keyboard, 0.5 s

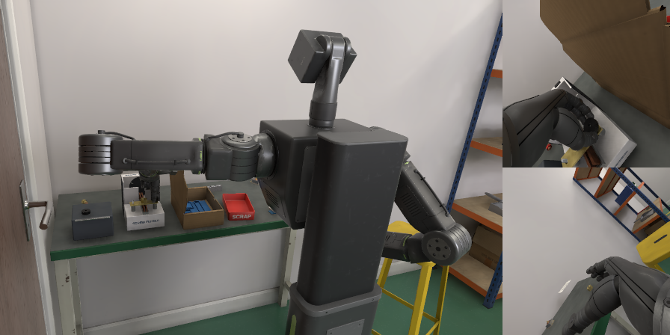R 333 563 1222, -64 -5 76, 77 -4 64, 81, tips 13 -10 103, 18 89 104, 3 90 105, -11 90 102, -24 88 86. L -290 554 1156, 1 100 0, 20 0 -98, 18, tips 11 -22 105, 20 -53 106, 5 -53 105, -8 -35 47, -18 -35 43. Base. Camera 653, 3 34 94, 100 -8 0

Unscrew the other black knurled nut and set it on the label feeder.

L> r13 s1 e46 z8 thumb 0 5 0 index -1 -8 0 middle 0 -7 1
